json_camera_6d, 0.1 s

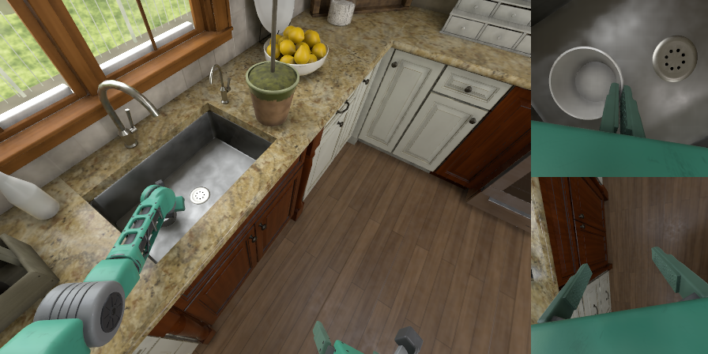R 150 309 457, 3 20 98, 90 43 -11, 104. L -367 129 999, -15 24 96, 98 -10 18, 6. Base. Camera 1637, 0 -58 -82
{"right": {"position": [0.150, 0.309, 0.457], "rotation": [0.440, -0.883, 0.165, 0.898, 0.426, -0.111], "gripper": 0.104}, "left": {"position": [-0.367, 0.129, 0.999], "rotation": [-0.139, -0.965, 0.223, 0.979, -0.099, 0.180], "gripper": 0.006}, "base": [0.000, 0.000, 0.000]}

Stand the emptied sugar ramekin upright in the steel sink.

{"right": {"position": [0.150, 0.309, 0.457], "rotation": [0.440, -0.883, 0.166, 0.898, 0.426, -0.111], "gripper": 0.104}, "left": {"position": [-0.366, 0.133, 1.004], "rotation": [-0.139, -0.965, 0.223, 0.978, -0.098, 0.183], "gripper": 0.000}, "base": [0.000, 0.000, 0.000]}
